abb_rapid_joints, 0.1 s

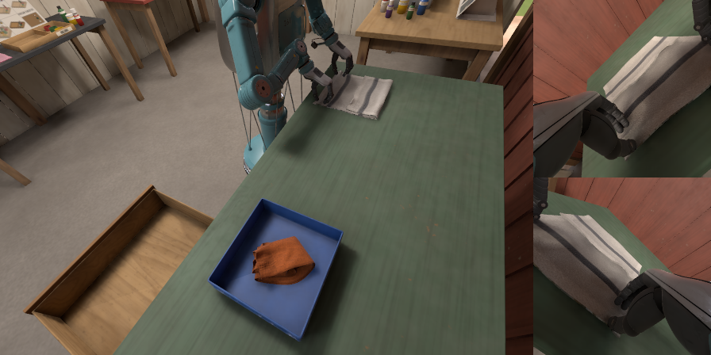R joints 43 39 -86 137 -3 -97 87, 335 -114 818, 6 0 -100, 100 0 6, 23, tips 15 26 124, 21 62 126, 4 64 125. L joints 12 31 -55 137 -14 -93 58, 333 116 817, 5 0 -100, -100 1 -5, 23, tips 15 -25 124, 21 -64 125, 4 -63 125. Torso joints 297. Base. Camera 657 -988 1437, -39 50 -77, 85 51 -10
T_ROB_R: MoveAbsJ [42.8,39.2,-86.3,137.0,-2.9,-97.4,87.0], vmax, fine, tool0;
T_ROB_R: g_MoveTo 22.8;
T_ROB_R: Set_thumb [14.9,25.5,124.5];
T_ROB_R: Set_index [21.1,62.3,125.6];
T_ROB_R: Set_middle [4.0,64.3,125.1];
T_ROB_L: MoveAbsJ [11.8,30.9,-54.9,137.4,-13.7,-92.6,58.4], vmax, fine, tool0;
T_ROB_L: g_MoveTo 23.2;
T_ROB_L: Set_thumb [14.7,-25.2,124.3];
T_ROB_L: Set_index [20.8,-64.1,125.3];
T_ROB_L: Set_middle [3.9,-62.8,125.4];
Set_torso [296.9];
Set_base [0.0,0.0,0.0];

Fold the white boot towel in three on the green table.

T_ROB_R: MoveAbsJ [43.0,39.3,-86.1,136.2,-2.8,-96.6,86.8], vmax, fine, tool0;
T_ROB_R: g_MoveTo 13.1;
T_ROB_R: Set_thumb [14.9,30.5,124.5];
T_ROB_R: Set_index [21.1,56.3,125.6];
T_ROB_R: Set_middle [4.0,59.3,125.1];
T_ROB_L: MoveAbsJ [11.9,31.0,-54.7,136.7,-13.6,-91.9,58.5], vmax, fine, tool0;
T_ROB_L: g_MoveTo 14.6;
T_ROB_L: Set_thumb [14.7,-30.2,124.3];
T_ROB_L: Set_index [20.8,-59.1,125.3];
T_ROB_L: Set_middle [3.9,-57.8,125.3];
Set_base [0.1,0.0,0.0];
